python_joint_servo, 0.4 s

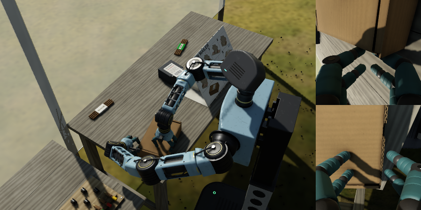R joints 77 9 -100 93 74 -79 -95, 389 43 84, 3 0 -100, -100 -4 -3, 59, tips 18 -37 131, 19 38 131, -19 38 131, -19 -36 131. L joints 68 26 -98 51 138 -58 -86, 546 80 49, -9 -71 -70, -11 70 -70, 8, tips 19 12 132, 19 -13 131, -19 -12 131, -19 12 131. Torso joints 731. Base. Camera -68 917 1495, 32 -58 -75, -90 -43 -6
right.servo_j([1.340, 0.160, -1.747, 1.629, 1.296, -1.374, -1.659])
right.gripper.move(0.059)
right.move_thumb(0.018, -0.037, 0.131)
right.move_index(0.019, 0.038, 0.131)
right.move_middle(-0.019, 0.038, 0.131)
right.move_ring(-0.019, -0.036, 0.131)
left.servo_j([1.192, 0.461, -1.715, 0.884, 2.404, -1.020, -1.494])
left.gripper.move(0.008)
left.move_thumb(0.019, 0.012, 0.132)
left.move_index(0.019, -0.013, 0.131)
left.move_middle(-0.019, -0.012, 0.131)
left.move_ring(-0.019, 0.012, 0.131)
torso.move(0.731)
base.move(0.000, 0.000, 0.000)

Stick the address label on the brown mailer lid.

right.servo_j([1.381, 0.173, -1.700, 1.667, 1.345, -1.428, -1.655])
right.gripper.move(0.060)
right.move_thumb(0.019, -0.038, 0.131)
right.move_index(0.019, 0.037, 0.131)
right.move_middle(-0.019, 0.037, 0.131)
right.move_ring(-0.019, -0.037, 0.131)
left.servo_j([1.192, 0.463, -1.715, 0.887, 2.403, -1.019, -1.493])
